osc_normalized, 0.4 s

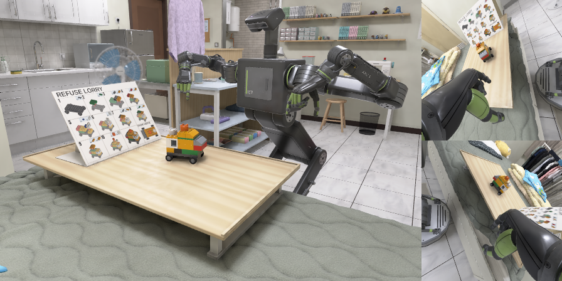R 236 -358 281, 0 0 -100, 64 77 0, 27, tips 15 18 124, 15 76 125, 7 43 74, -10 40 66, -21 39 60. L 253 337 305, 0 -1 -100, -65 76 0, 57, tips 15 2 124, 15 -96 126, 7 -44 74, -10 -40 66, -21 -39 59. Base. Camera 1209 924 529, -63 -72 -29, -75 66 0

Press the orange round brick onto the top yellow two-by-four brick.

[0.000, 0.000, 0.000, 0.000, 0.000, 0.000, 0.44, 0.000, 0.000, 0.000, 0.000, 0.000, 0.000, 0.000, 0.000, 0.000, 0.000, 0.000, 0.000, 0.000, 0.000, 0.000, -0.094, 0.106, -0.109, 0.002, -0.002, 0.004, -0.18, 0.000, 0.000, 0.000, 0.000, 0.000, 0.000, 0.000, 0.000, 0.000, 0.000, 0.000, 0.000, 0.000, 0.000, 0.000, 0.000, 0.000, 0.000]
